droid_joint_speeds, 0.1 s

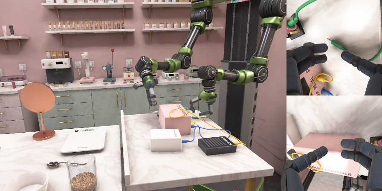R joints 3 33 64 49 -70 126, 721 -131 110, 4 31 -95, -66 -71 -26, 23, tips 0 -21 129, 12 20 130, -12 19 130. L joints -26 9 92 -7 -110 -39, 504 -13 30, 23 -43 -87, -40 77 -49, 24, tips 0 21 130, 12 -20 131, -12 -20 130. Torso joints 730. Base. Camera 1457 500 401, -70 -67 -24, -69 73 -3

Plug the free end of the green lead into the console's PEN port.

[0.00, -0.01, 0.01, 0.00, 0.00, 0.01, 0.81, 0.000, 0.000, 0.000, 0.000, 0.000, 0.000, 0.000, 0.000, 0.000, -0.28, 0.24, -0.32, -0.88, 0.17, -1.39, 0.81, 0.000, 0.000, 0.000, 0.000, 0.000, 0.000, 0.000, 0.000, 0.000, 0.000, 0.000, 0.000, 0.00]
